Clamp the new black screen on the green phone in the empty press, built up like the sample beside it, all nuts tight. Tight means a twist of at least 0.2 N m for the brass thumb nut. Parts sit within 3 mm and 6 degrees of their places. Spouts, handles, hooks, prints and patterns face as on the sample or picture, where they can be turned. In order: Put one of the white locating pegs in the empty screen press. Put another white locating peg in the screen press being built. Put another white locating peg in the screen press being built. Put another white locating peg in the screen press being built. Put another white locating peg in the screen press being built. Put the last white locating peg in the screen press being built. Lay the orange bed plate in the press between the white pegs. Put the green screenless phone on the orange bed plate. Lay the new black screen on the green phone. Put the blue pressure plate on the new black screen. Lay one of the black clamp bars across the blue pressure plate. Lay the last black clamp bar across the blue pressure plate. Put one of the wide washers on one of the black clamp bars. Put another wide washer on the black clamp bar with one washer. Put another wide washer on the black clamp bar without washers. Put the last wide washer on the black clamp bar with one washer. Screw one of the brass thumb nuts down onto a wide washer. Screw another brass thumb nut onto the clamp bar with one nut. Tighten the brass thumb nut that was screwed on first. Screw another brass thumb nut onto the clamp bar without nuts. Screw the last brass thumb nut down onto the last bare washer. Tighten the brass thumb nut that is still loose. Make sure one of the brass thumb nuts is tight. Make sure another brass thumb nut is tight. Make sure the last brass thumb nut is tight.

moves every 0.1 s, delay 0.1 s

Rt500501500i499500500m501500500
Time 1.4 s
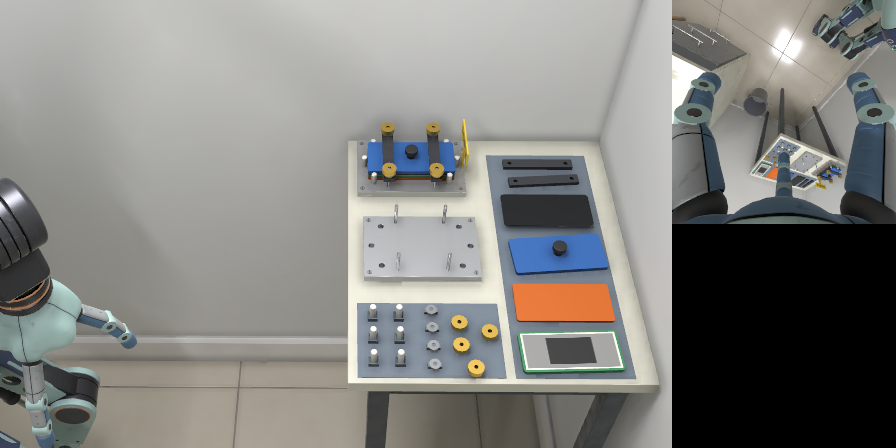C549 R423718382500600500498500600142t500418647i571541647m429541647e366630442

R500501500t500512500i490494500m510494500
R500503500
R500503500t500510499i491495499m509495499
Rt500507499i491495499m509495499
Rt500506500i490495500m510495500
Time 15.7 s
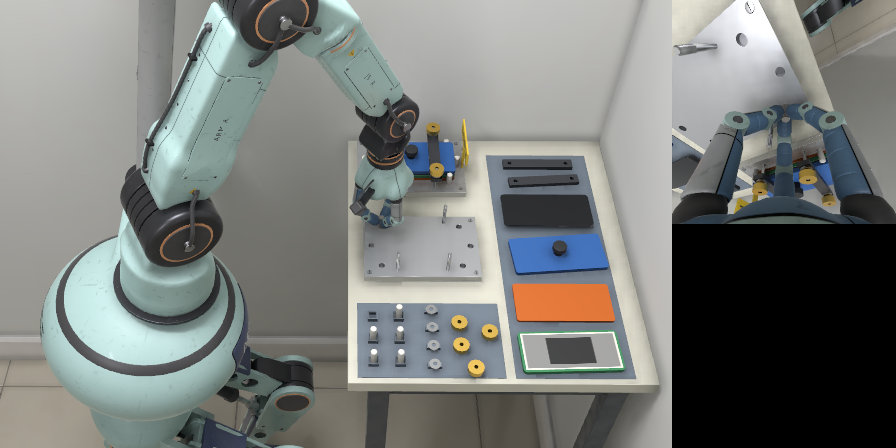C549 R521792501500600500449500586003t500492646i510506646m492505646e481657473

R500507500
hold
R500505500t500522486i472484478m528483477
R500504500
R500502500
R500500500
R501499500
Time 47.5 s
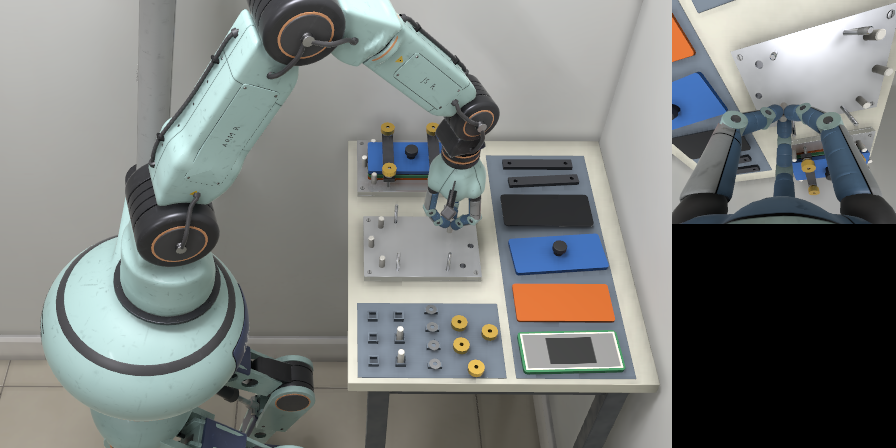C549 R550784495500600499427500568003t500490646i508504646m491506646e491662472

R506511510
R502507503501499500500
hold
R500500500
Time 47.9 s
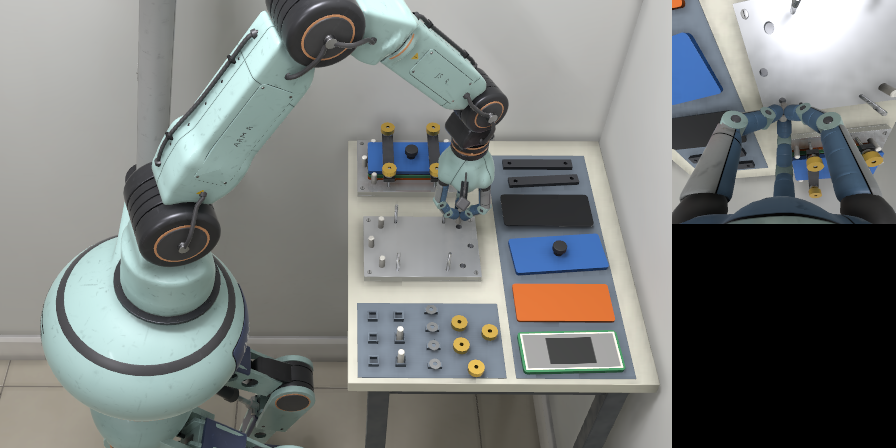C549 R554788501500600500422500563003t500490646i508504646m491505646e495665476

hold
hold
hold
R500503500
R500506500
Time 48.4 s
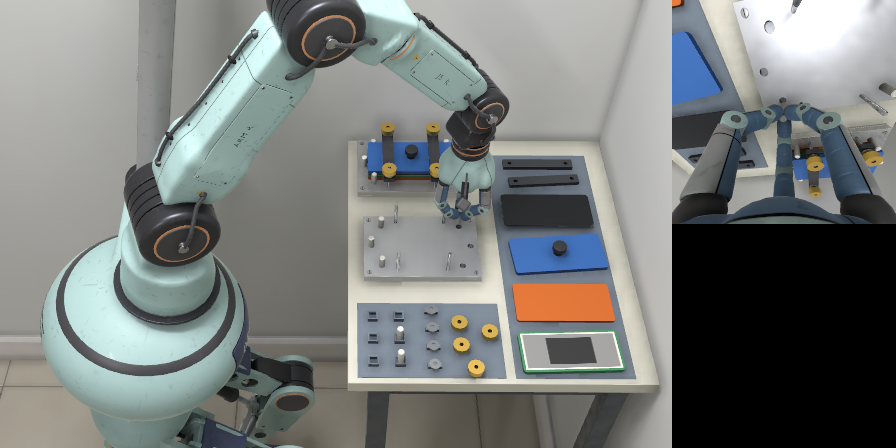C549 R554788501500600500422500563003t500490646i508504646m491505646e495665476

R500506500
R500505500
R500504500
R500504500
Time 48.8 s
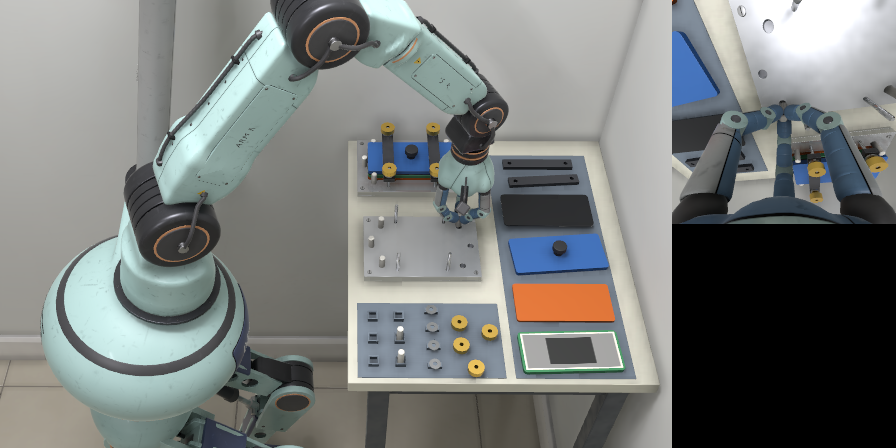C549 R554790501500600500422500563003t500490646i508504646m491505646e497666476

hold
hold
R500504500
R500506500
R500508500
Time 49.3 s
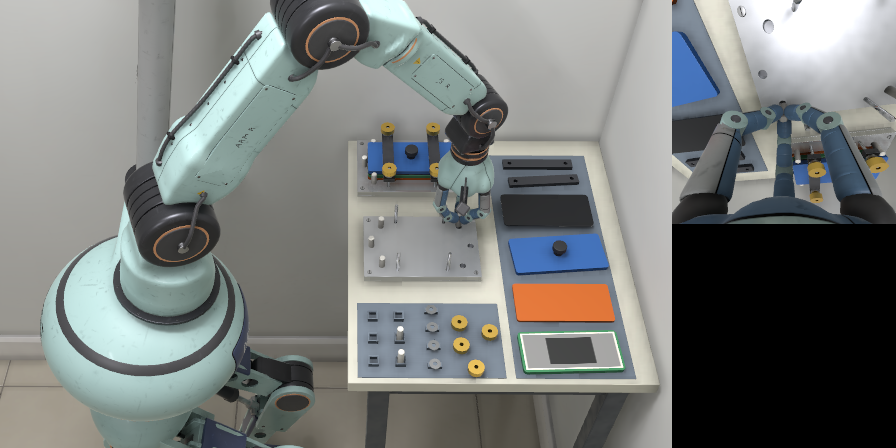C549 R554790501500600500422500563003t500490646i508504646m492505645e497666476

R500510501
R500512501i473484477m526484479
R500514501
R500515501
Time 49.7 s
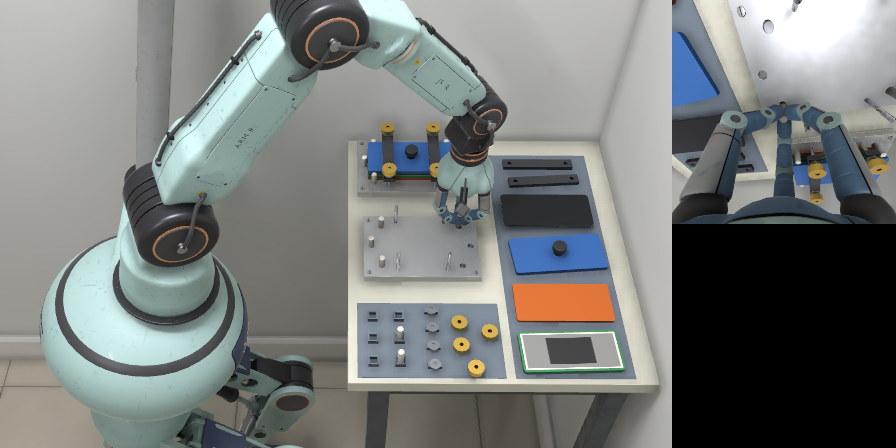C549 R554790501501600500422500563003t500490645i508504645m492505645e497667476

R500515501
R500513501
R500511501m523486483
R500508501
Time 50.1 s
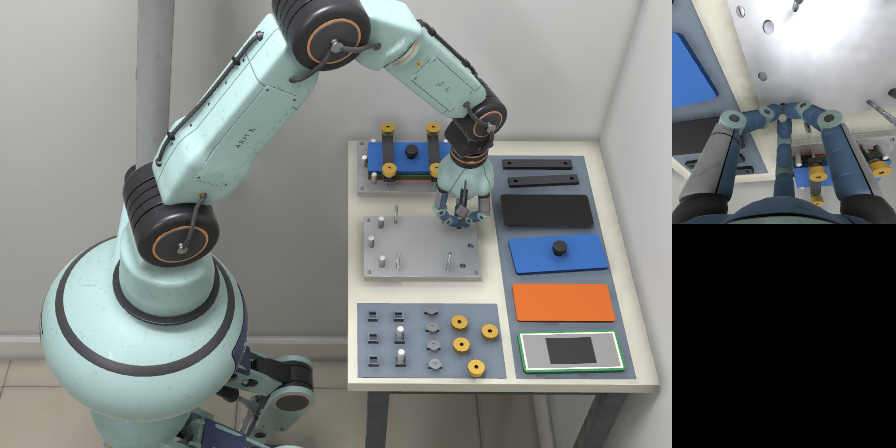C549 R554791501501600500422500563003t500489646i510502645m494504642e497667476

R500507501
R500505502
R500505502500500500500
hold
hold
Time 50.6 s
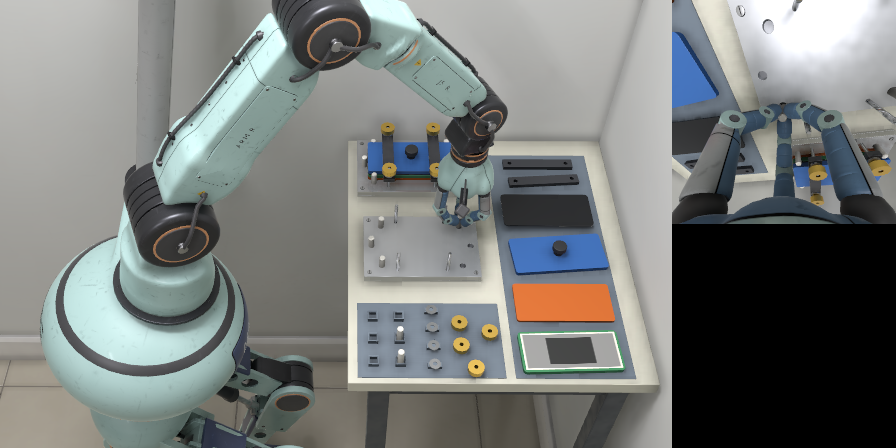C549 R554791501501600500422500563003t500489646i510502645m494504642e497667476

R501500500
hold
hold
hold
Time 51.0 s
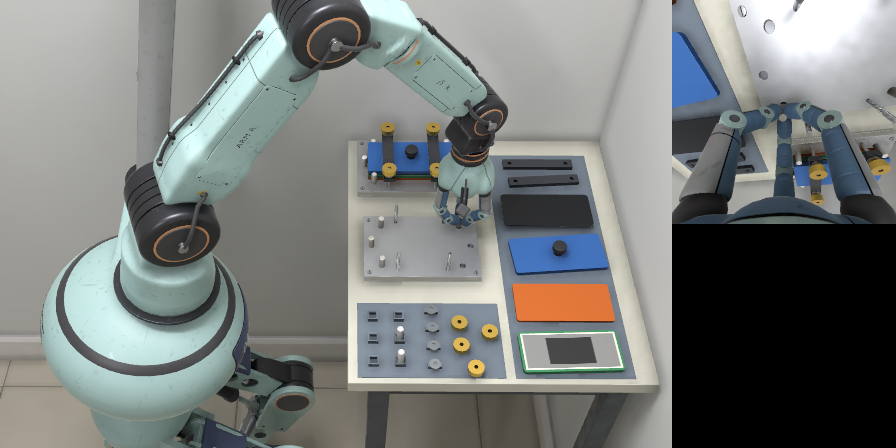C549 R554791501501600500422500563003t500488646i509503645m494504643e497667476

R500500500
hold
hold
hold
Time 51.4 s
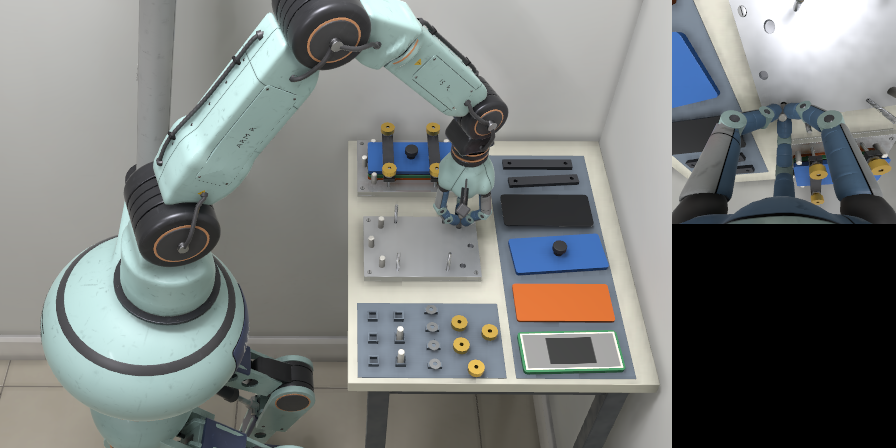C549 R554791501500600500422500563003t500488646i509503645m494504643e497667476

hold
Rt500512494i484492491m513492492
Rt500500501i499500500m501500500
Rt500498500i501501500m498501500
hold
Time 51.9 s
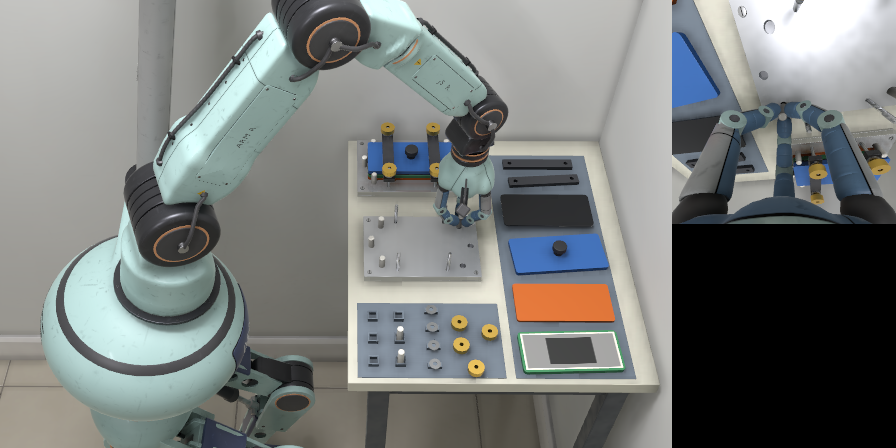C549 R554791501500600500422500563005t500487647i511503646m494504644e497666476

hold
hold
hold
Rt500501499m501500500
R500499500i499500499
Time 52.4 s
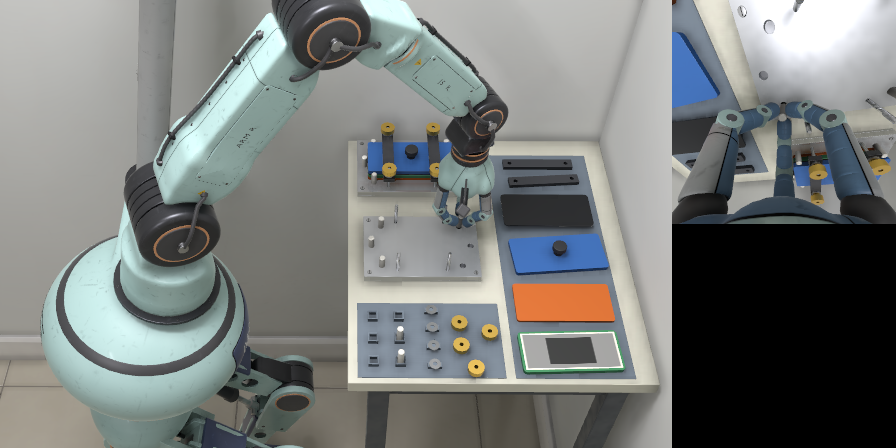C549 R554791501500600500422500563008t500486647i512504646m492505643e497667476

R500496500
R500493500m501499500
R500489499
R500490499
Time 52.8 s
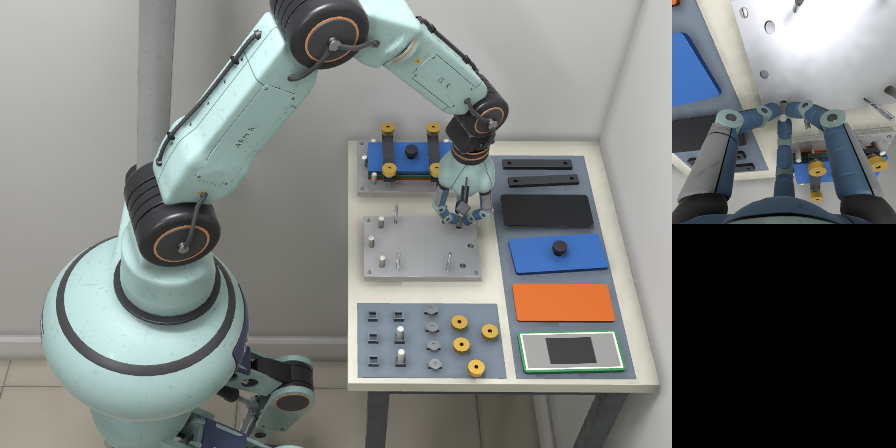C549 R554789501500600500422500563008t500486646i512504645m492506644e496666476

Ri499499499m501499499
R500499500t500501500
hold
Rm501499499
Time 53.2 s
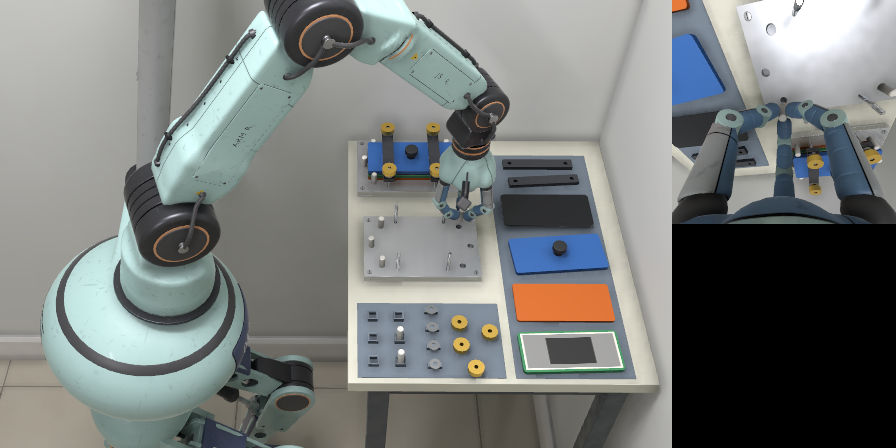C549 R554787501500600500422500563008t500486646i512504645m492505644e495665475

hold
Rt500502499
hold
Rt500509496i490497495m506496497
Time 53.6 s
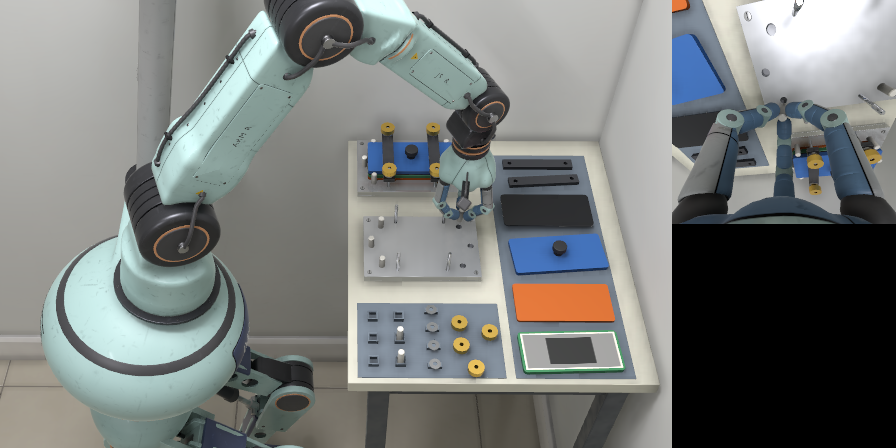C549 R554787501500600500422500563008t500486646i512504645m492505643e495665475

Rt500518490i479491486m516490489
Rt500524485i471486477m525485480
Rt500522486i473485478
hold
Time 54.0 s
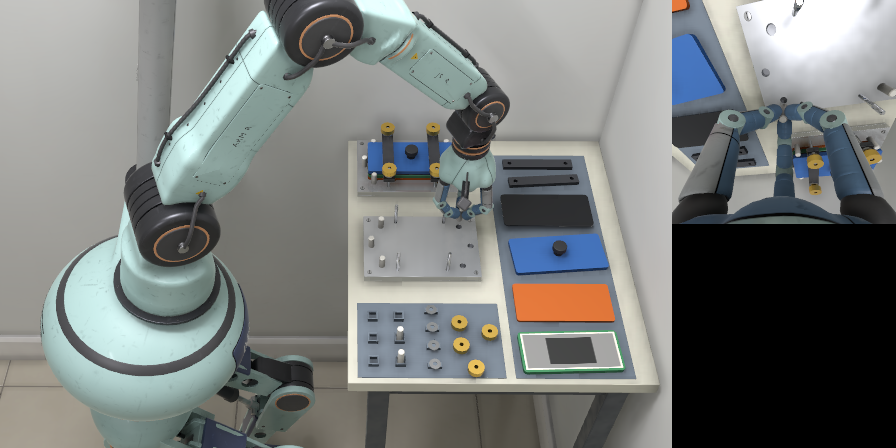C549 R554787501500600500422500563004t500489645i509504644m493505643e495665475

hold
hold
hold
R500503500
R500506500
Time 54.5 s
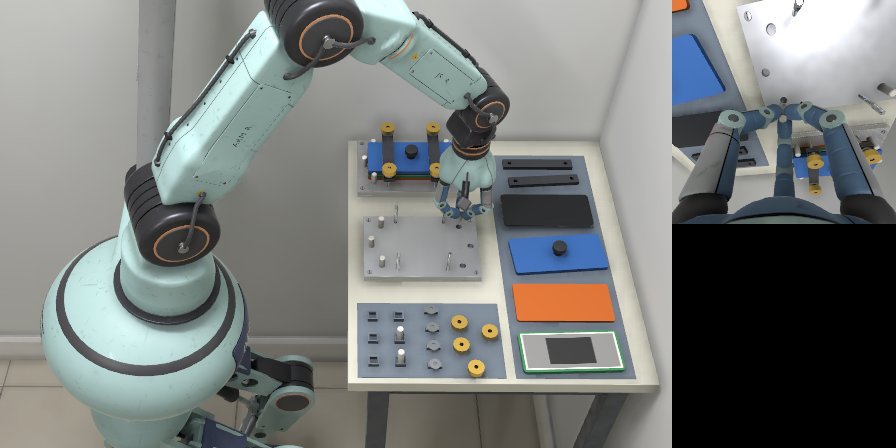C549 R554787501500600500422500563003t500489645i509504644m494505643e495665475

R500507500
R500507500
R500507500
R500506500
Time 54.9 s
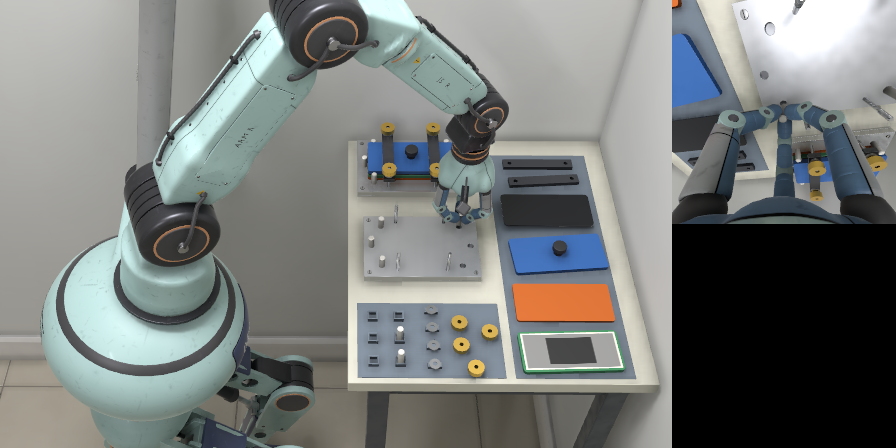C549 R554790501500600500422500563003t500489645i509504644m494505643e496666476

R500506500
R500507500
R500507500
R500507500
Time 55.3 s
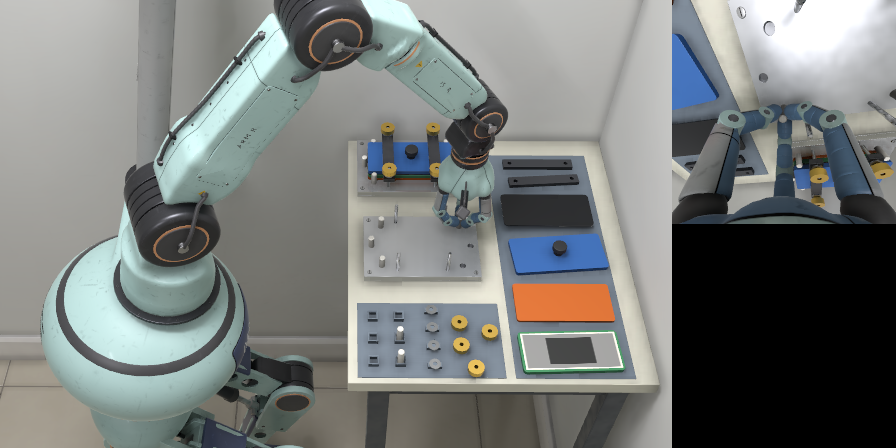C549 R554792500500600500422500563003t500489645i509503644m494505643e498667476

R500506500
R500504500
R500500500
R500496500
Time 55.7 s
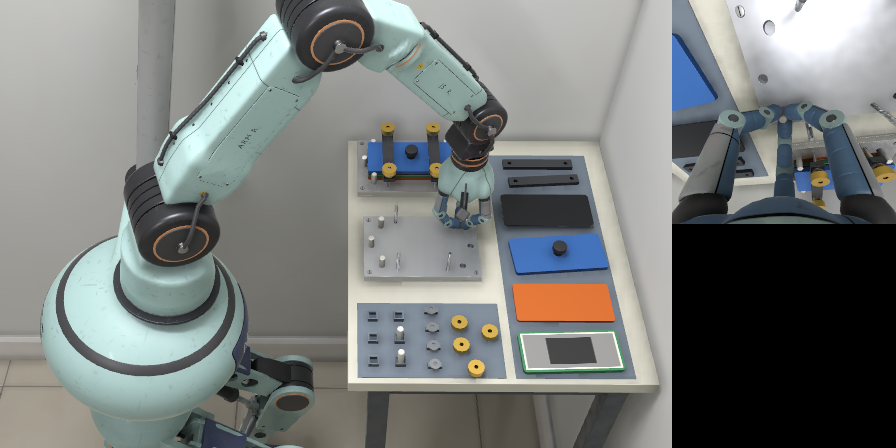C549 R554793500501600500422500563003t500489645i509503644m494505643e498668476

R499492500
R500488500
R500487500
R500490500
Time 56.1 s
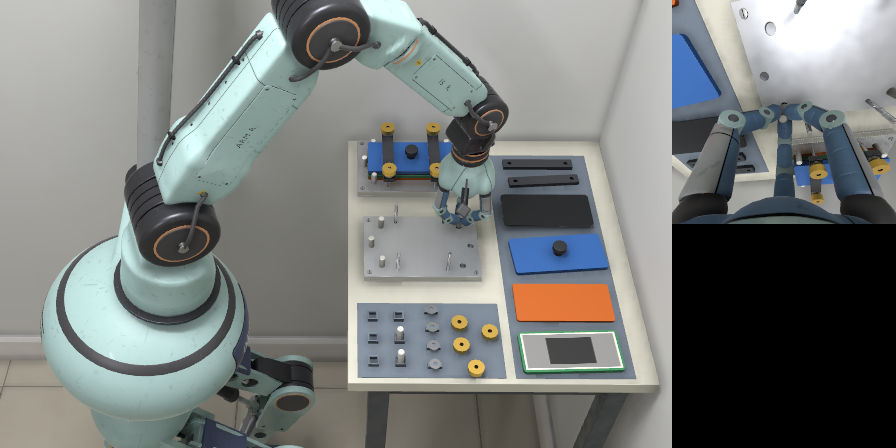C549 R554790500501600500422500563003t500489645i509504644m494505643e497666476

R500495500
hold
hold
hold
R499493498t500511494i486492491m513492491
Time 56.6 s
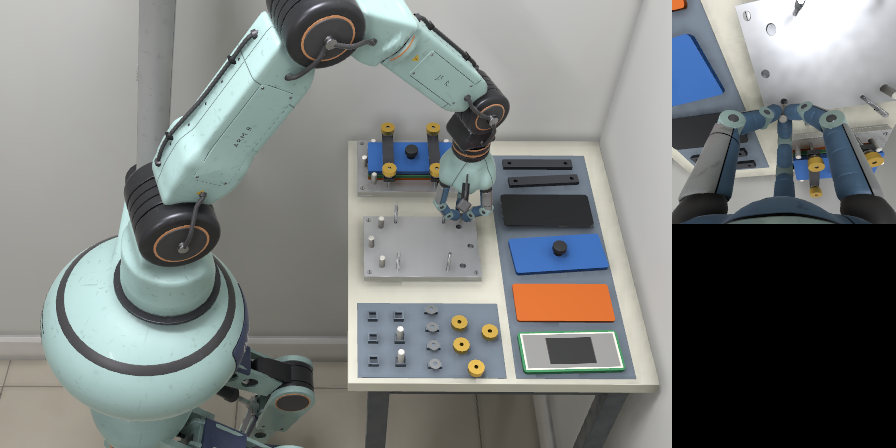C549 R554788500500600500422500563003t500489645i509504644m494505643e495665475

R496486494t500501500i499500500m501500500
R490483482t500498500i502501500m498501500
R485486469t500498500m498501500
R481490461500501500500t500499499
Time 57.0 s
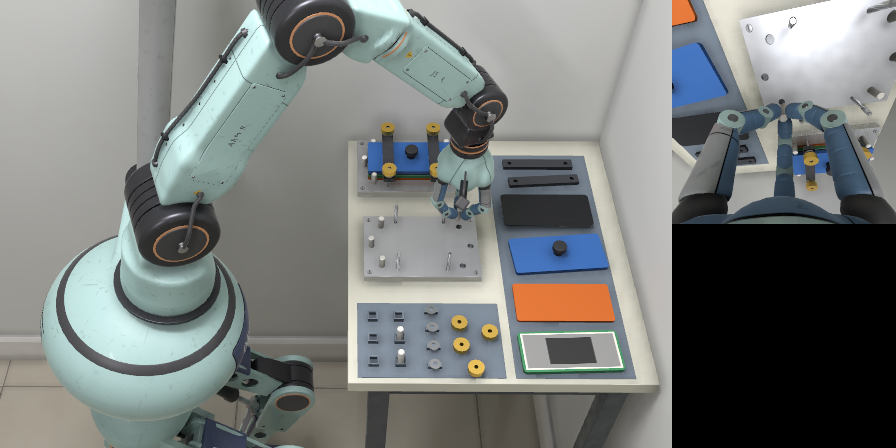C549 R552783497501600500422500563007t500487646i511505645m492506644e491662473

R479494457500502500500
R478498455499503501500
R477500454499503501500
R477500455499502500500
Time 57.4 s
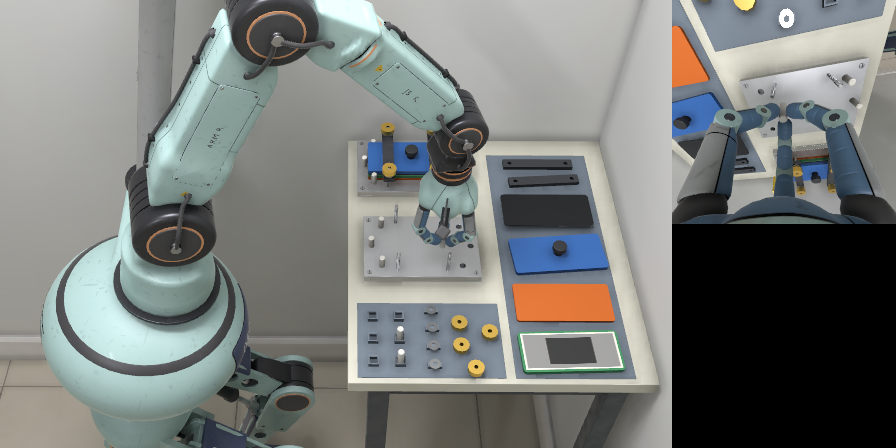C549 R543780479501600501424500565009t500486645i512505644m491506643e482656465

R477500455499502500500
R478501455499503500500
R479503457
R481506461500502501500
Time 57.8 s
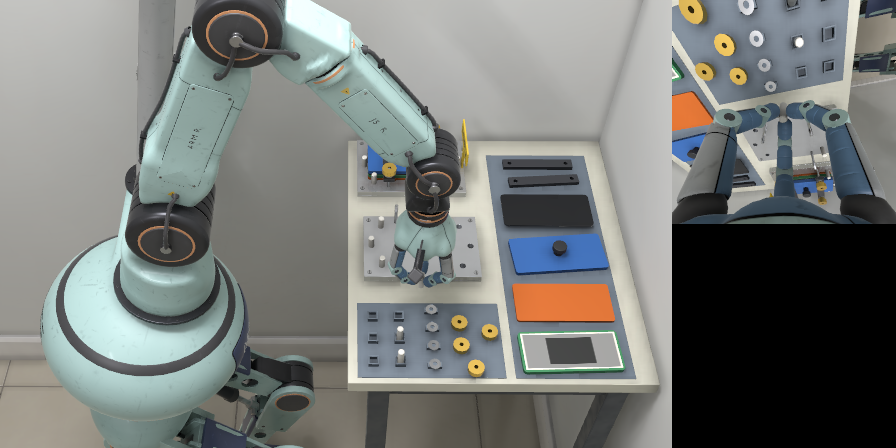C549 R533780459501600500427500568009t500486645i512505644m491506643e474653461

R484509467
R490512479
R496513491
R499508498499500500500
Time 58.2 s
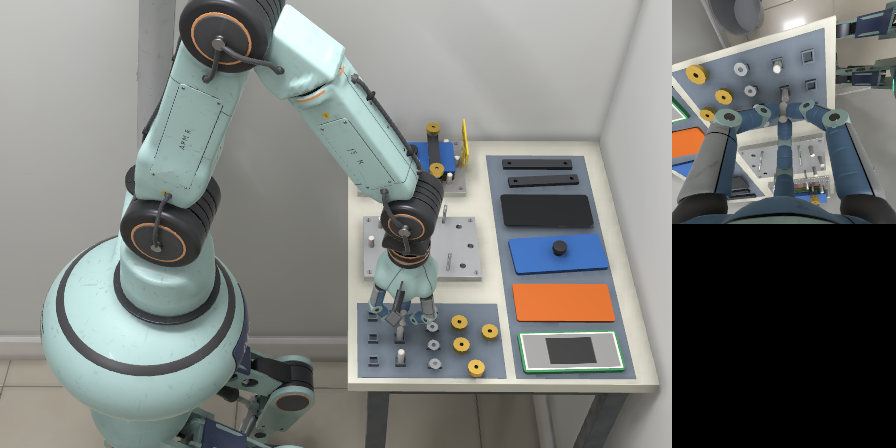C549 R526784445500600501428499569009t500486645i512505644m491506643e473653458

hold
R500500500
hold
hold
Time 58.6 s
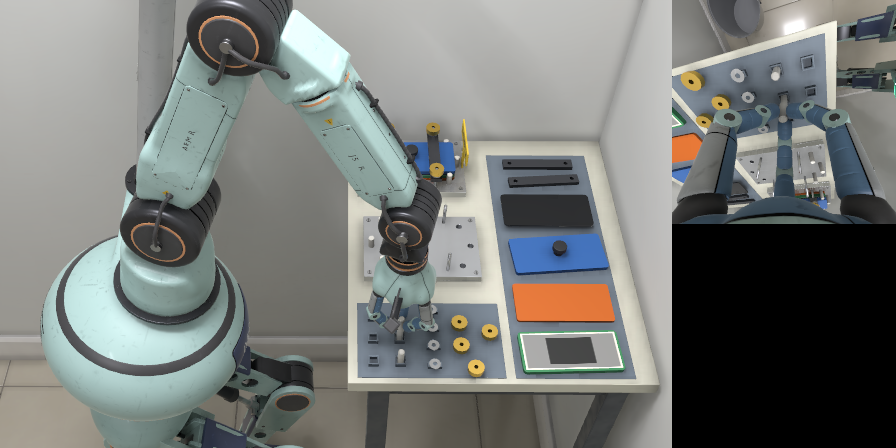C549 R526786444500600500428500569009t500486645i512505644m491506643e475653458

hold
hold
R500508500
R500515499
R500516499
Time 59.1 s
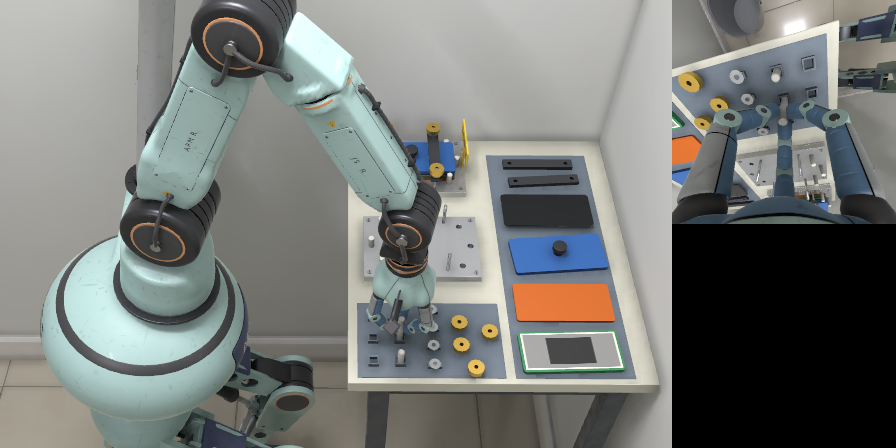C549 R526788444500600500428500569009t500486645i512505644m491506643e476654458

R500513499
R500507500
hold
hold
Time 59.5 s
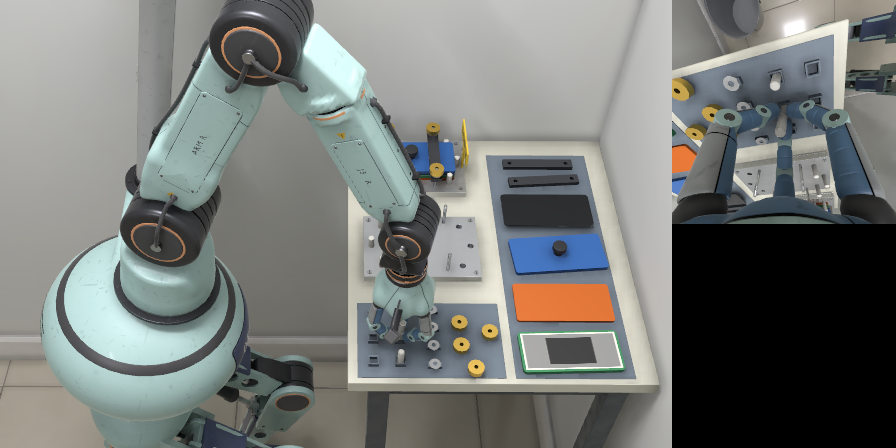C549 R526792444500600500428500569009t500486645i512505644m491506643e481656456

hold
hold
R500499500
R500498500
R500497500
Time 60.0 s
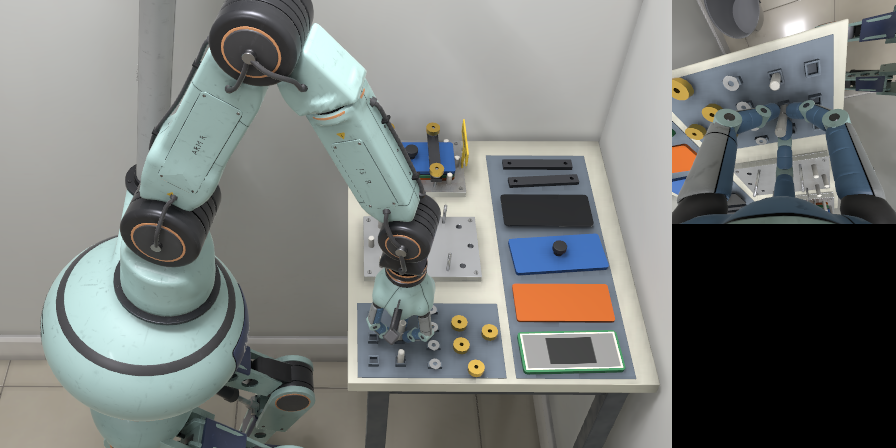C549 R526792444500600500428500569009t500486645i512505644m491506643e481656456

R500496500
R500495500
R500494500
R500494500
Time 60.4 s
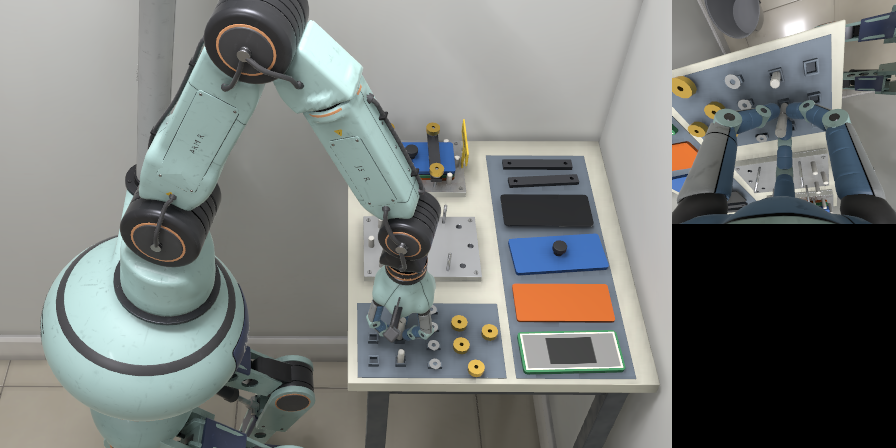C549 R526791444500600500428500569009t500486645i512505644m491506643e479655457

R500496500
R500498500
hold
hold
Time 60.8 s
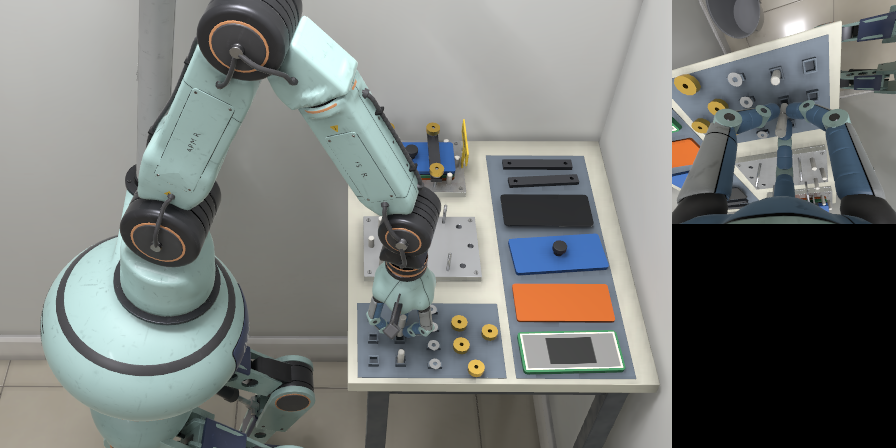C549 R526789444500600500428500569009t500486645i512505644m491506643e478654457

R500500501497500500500
R500500502494500499500
R499501502493500499500
R499501502492500499500
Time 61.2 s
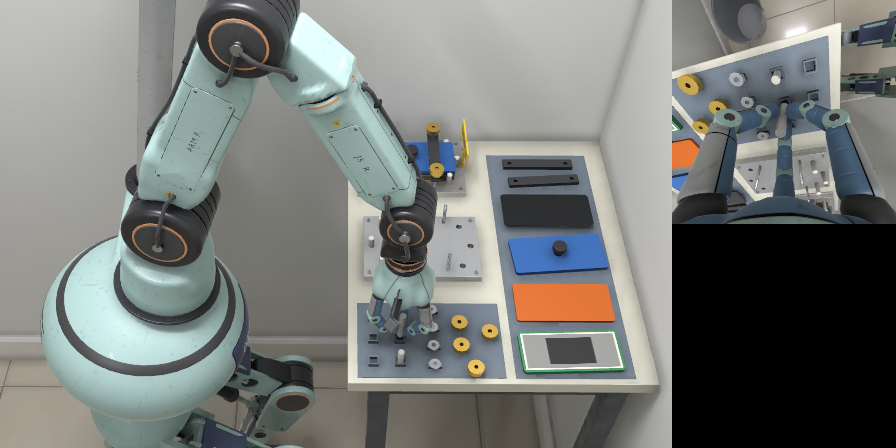C549 R526789444501600495428505569009t500486645i512505644m491506643e477654458

R500502502493501499500
R500502502494500499500
R500504502
R500505501499500500500
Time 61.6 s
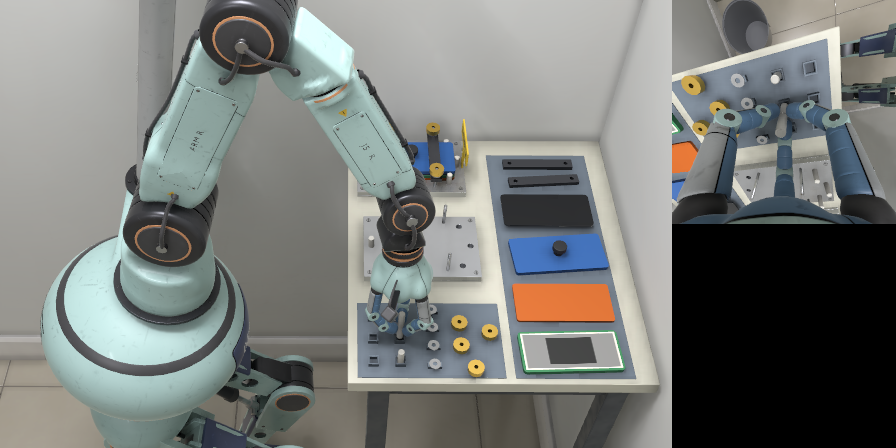C549 R526789445502599486428511569009t500486645i512505644m491506643e477654460

R500506500
R500505500
R500504500
R500503500
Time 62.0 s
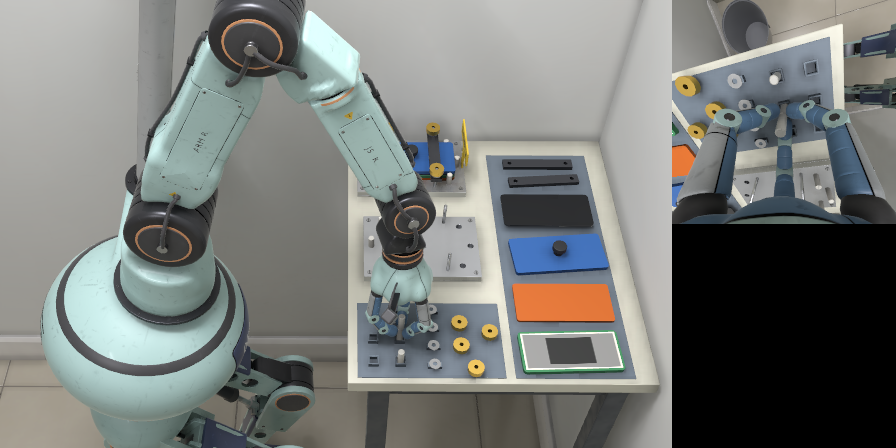C549 R526792445502599485428512569009t500486645i512505644m491506643e479655460

hold
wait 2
Rt500498500i502501500m498501500
hold
Rt500498500i502502500
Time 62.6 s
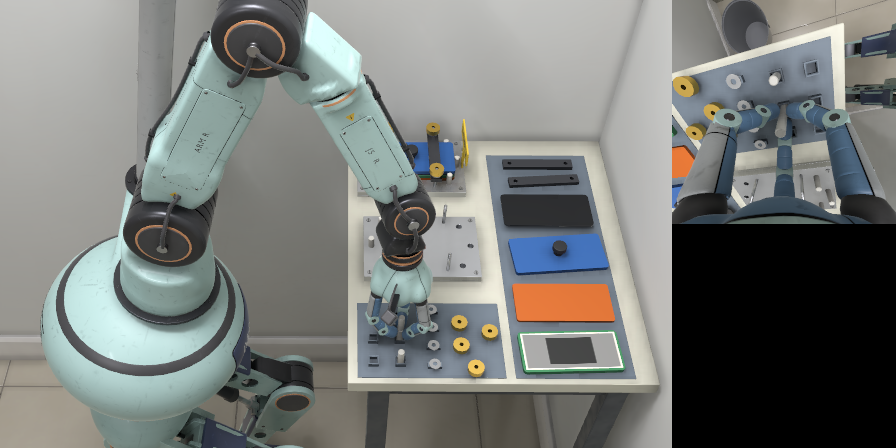C549 R526792445502599485428512569010t500485645i512505644m491507643e480655459

Rt500497501i503503501m496502502
Rt500497501i503503501m495502502
Ri503503502m495502502
Rt500498501m496501502
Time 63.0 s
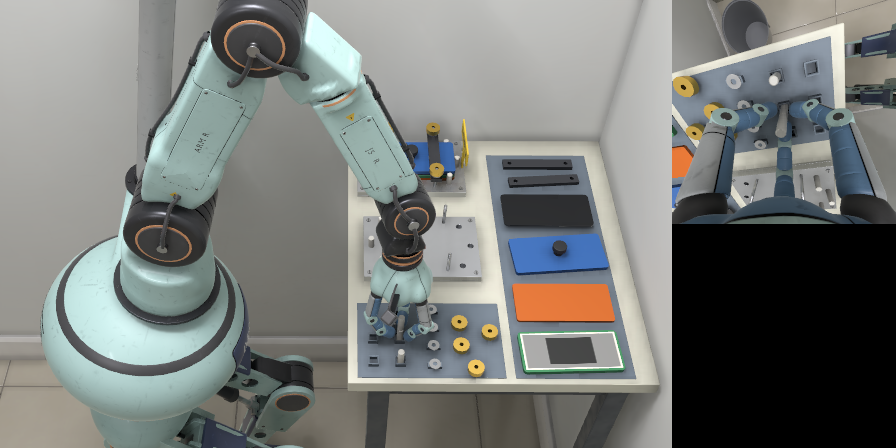C549 R526792445502599485428512569018t500482646i515508645m487508645e480655459

hold
hold
R500495499501500500500
R500490498504500501500
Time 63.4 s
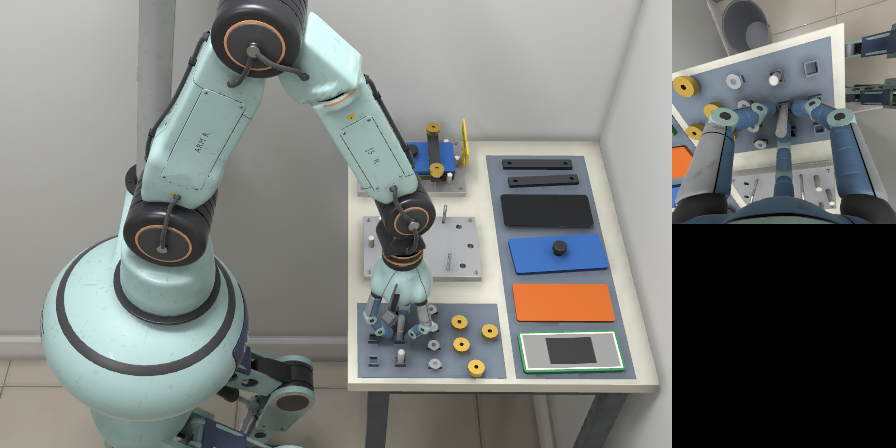C549 R526792445502599485428512569023t500480647i517509646m483509647e480655459

R499487497508500501500
R500487497510500501500
R500487498508499501500
R500489500506499501500
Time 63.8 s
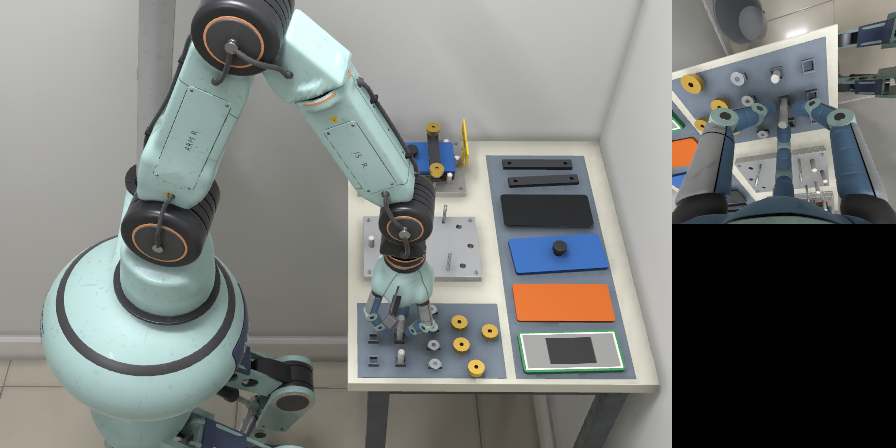C549 R526787444501600496428503569023t500480647i517510646m483509647e476654458

R500493500
hold
hold
hold
R501501501
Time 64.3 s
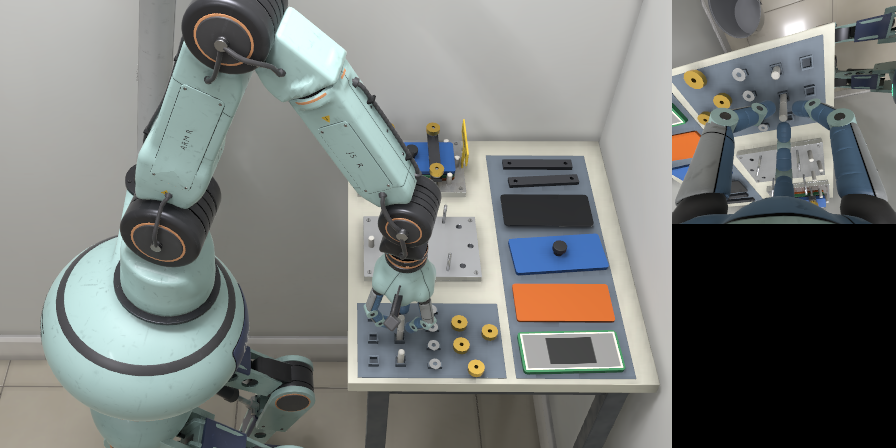C549 R526784444500600500428500569023t500480647i517510646m483509647e473653458

R501501502
hold
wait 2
Rt500505500i496498500m504498500
R501500500
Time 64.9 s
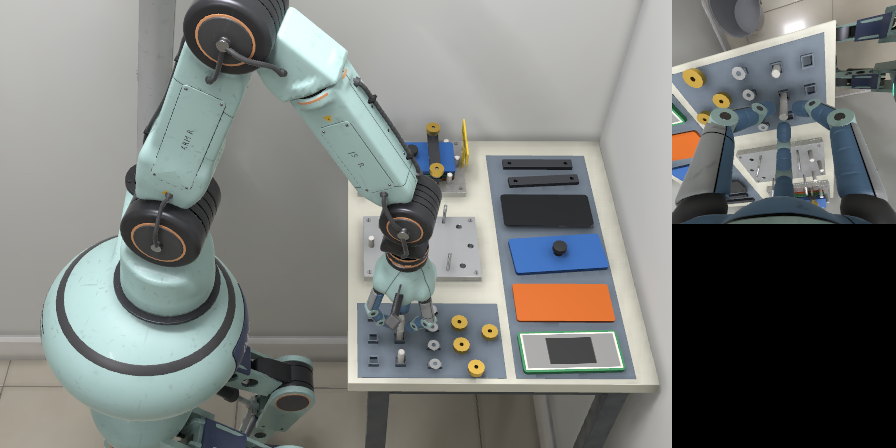C549 R526785445500600500428500569023t500480647i517510646m483509647e474653458

Rt500505500i496498500m505498500
R500500500t500505500i496498500m505497500
Rt500505500i496498500m505497500
Rt500505500i496498500m505497500
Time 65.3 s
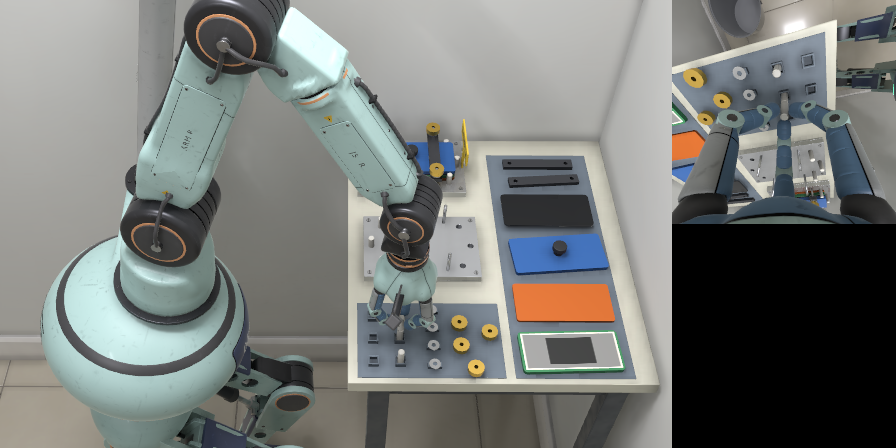C549 R526785445500600500428500569012t500486647i512507647m488507647e474653458

Ri496497500m505497500
Rt500508495i489494493m511493493
Rt500517489i479488484m522487483
Rt500524484i471484475m529483474
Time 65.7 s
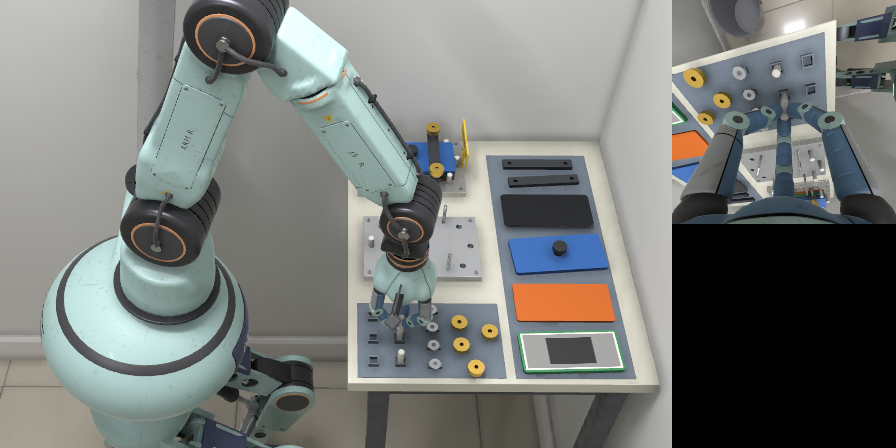C549 R526784445500600500428500569006t500490647i510506647m491505648e474653458

Rt500523485i472484477m528485476
Rt500522486
Ri473484478
hold
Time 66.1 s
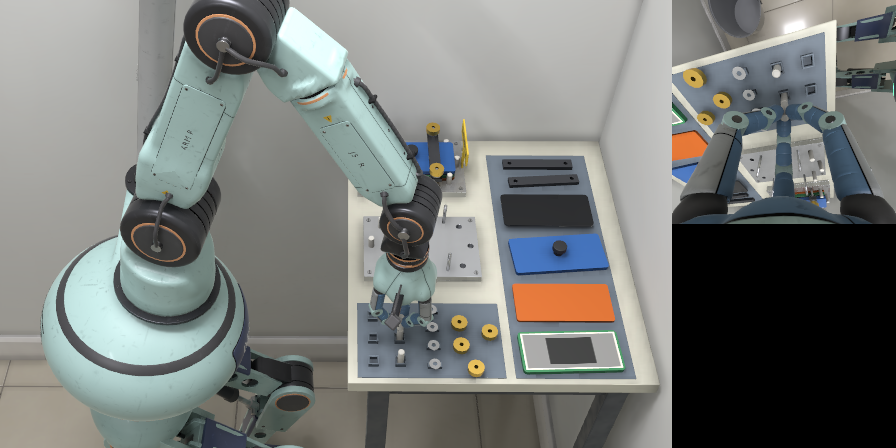C549 R526785445500600500428500569003t500491646i509505646m492504646e474653458

hold
R501495503
R503491507
R509491518
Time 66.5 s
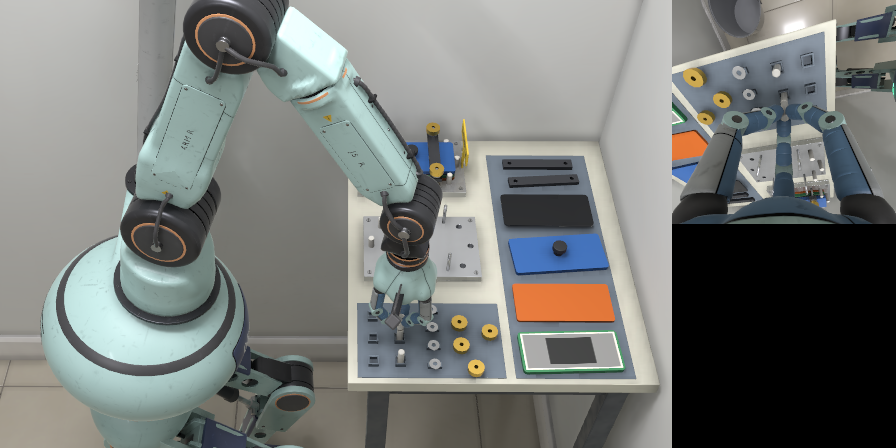C549 R526784445500600500428500569003t500491646i509505646m492504646e473653458

R515493529
R519496537500499500500
R521498542501498500500
R522499545501498500500
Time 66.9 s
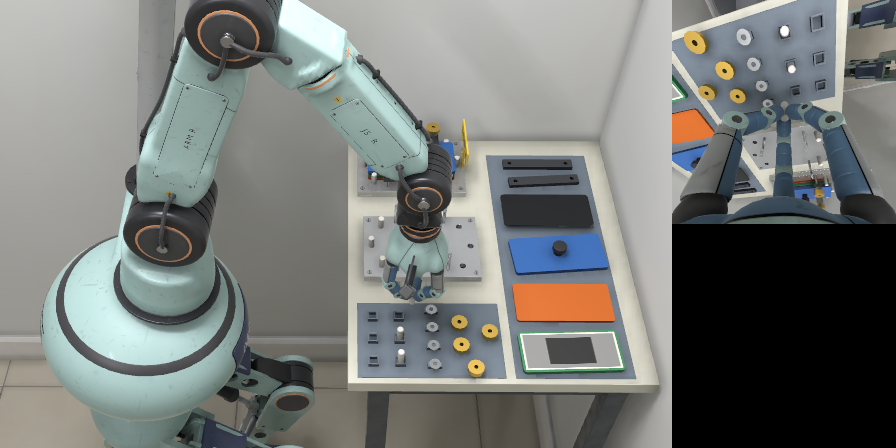C549 R532781457500600499427501569003t500491646i509505646m492504646e474653460

R523499546500498500500
R523500545500497500500
R522501545501497499500
R522502545501497499500
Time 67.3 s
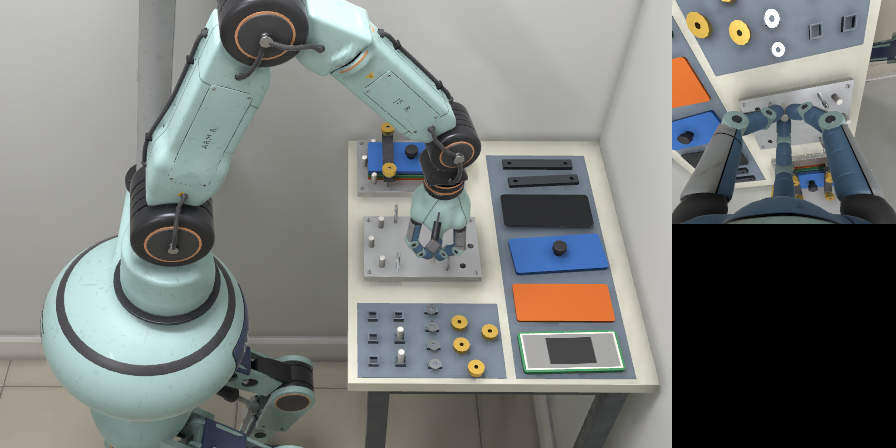C549 R541780474500600499425501566003t500491646i509505646m492504646e481656465

R522504543501498500500
R520508539501498500500
R517513534
R510516521
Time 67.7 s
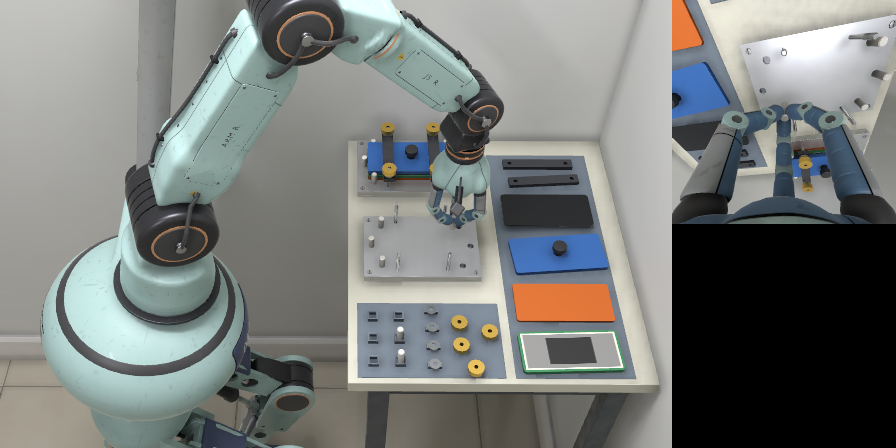C549 R550782493500600499423500563003t500491646i509505646m492504646e490661472

R505515508
R502509502
hold
hold
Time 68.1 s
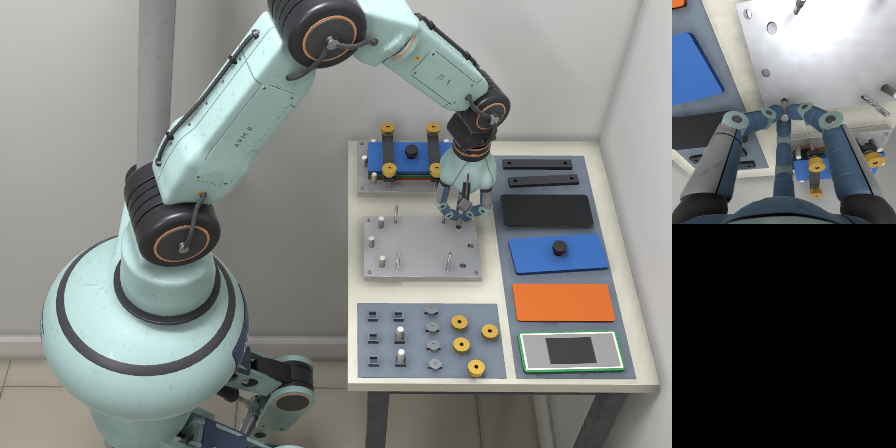C549 R554788501500600500422500563003t500491646i509505646m492504646e496666476

hold
hold
R500503500
R500506500
R500506500
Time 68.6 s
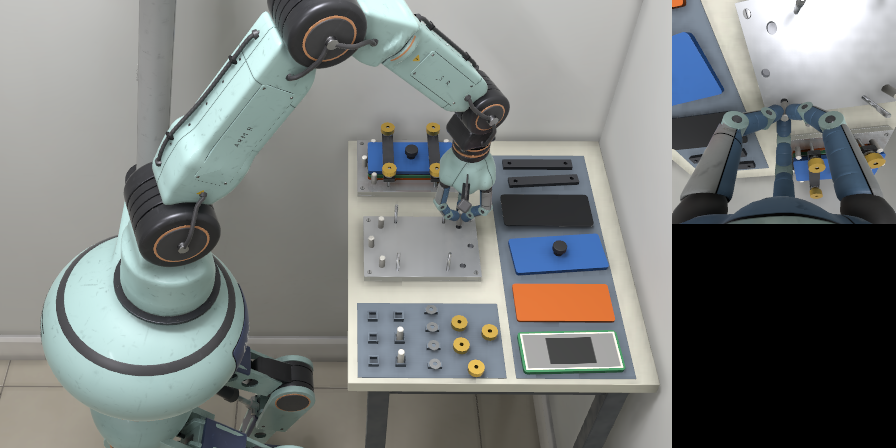C549 R554788501500600500422500563003t500491646i509505646m492504646e496666476

R500504500
R500504500
R500504500
hold
